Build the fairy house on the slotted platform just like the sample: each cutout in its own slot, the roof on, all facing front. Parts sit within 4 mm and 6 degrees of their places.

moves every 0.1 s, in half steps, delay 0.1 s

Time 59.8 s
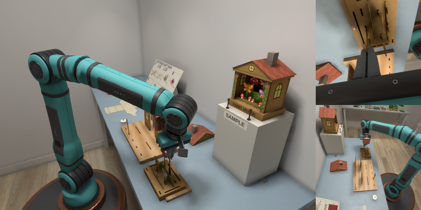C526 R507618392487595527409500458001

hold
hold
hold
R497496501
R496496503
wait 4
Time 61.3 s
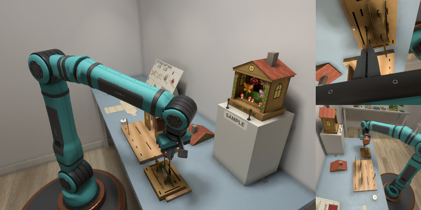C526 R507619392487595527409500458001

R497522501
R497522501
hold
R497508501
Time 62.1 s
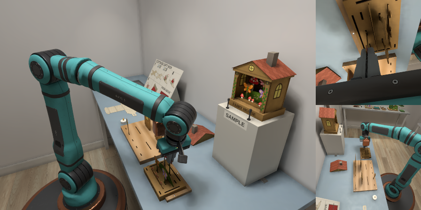C526 R507624392487595527409500458001

hold
hold
hold
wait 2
R497480501
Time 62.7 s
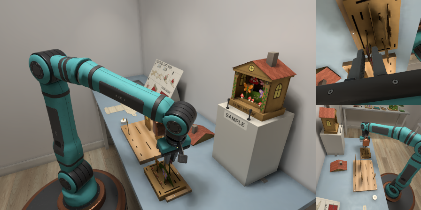C526 R507624392487595527409500458015

R496460505
R483446523
R465442546
R446454574
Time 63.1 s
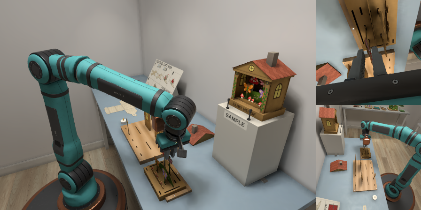C526 R506618394487595527409500458015

R431468596
R421482611
R417488616
R416490618
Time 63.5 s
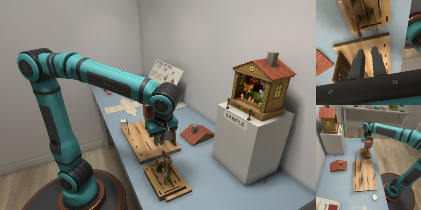C526 R495613409487596527409500458015

R416492618
R416494618
R417496616
R417496616
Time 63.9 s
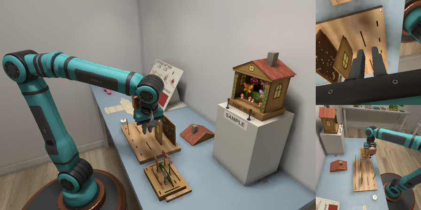C526 R482612428488596527409500458015

R417496616
R414498617
R414498617
R419502612
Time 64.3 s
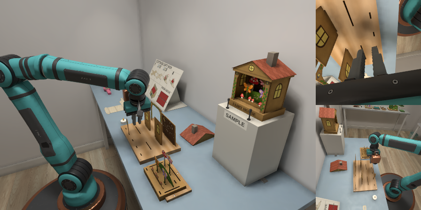C526 R469612446488596526409500458015

R427504603
R441508583
R456512561
R474508536
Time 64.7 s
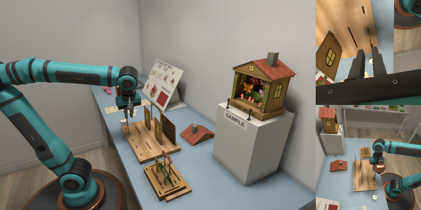C526 R458613462488596526409500458015

hold
hold
hold
R498498499
hold
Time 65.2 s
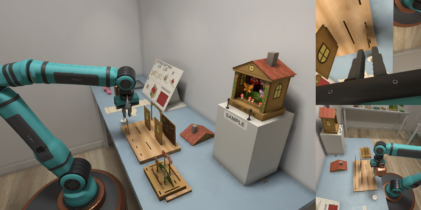C526 R456614466487595527409500458015

hold
hold
R499500497
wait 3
R500510500
R498522499
R500532500
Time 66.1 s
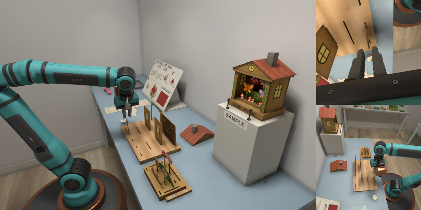C526 R456615465487595527409500458015

R498538499
R499538497
R499534497
R499524497498502499500
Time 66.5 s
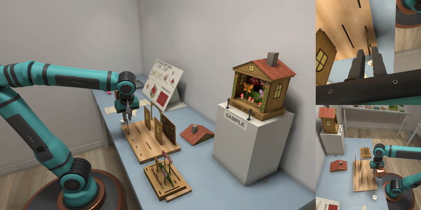C526 R456621465487595527409500458015

hold
R500504500
R500498500500500500485
hold
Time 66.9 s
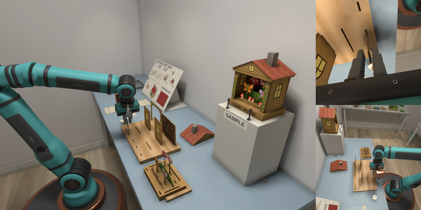C526 R456624465488596527409500458015

hold
hold
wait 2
R498482499
R501464498
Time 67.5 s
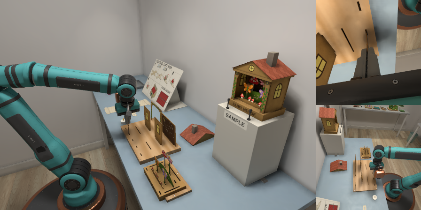C526 R456624465488596527409500458001

R509442486
R519430469
R538428441
R555434415
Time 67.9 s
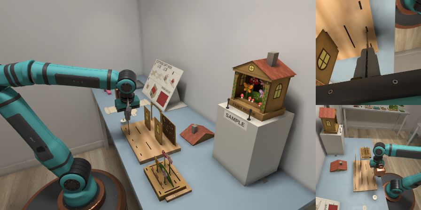C526 R457616464488596527409500458001

R568444395
R573454384
R578460379
R578464378
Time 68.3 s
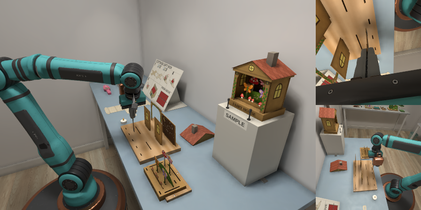C526 R467607449488595527409500458001

R578466378
R577466377
R577468377
R578468378
